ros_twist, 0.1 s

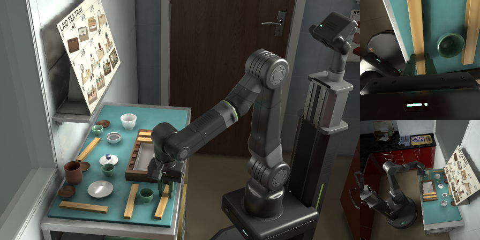R 468 -20 27, 0 0 -100, 79 -62 0, 21. Base. Camera 884 890 927, -39 -76 -52, -90 44 2

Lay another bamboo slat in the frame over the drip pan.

twist: {linear: {x: 0.007, y: 0.001, z: 0.066}, angular: {x: 0.00, y: 0.00, z: 0.00}}
gripper: {position: 0.000}
cmd_vel: {linear: {x: 0.000, y: 0.000}, angular: {z: 0.00}}
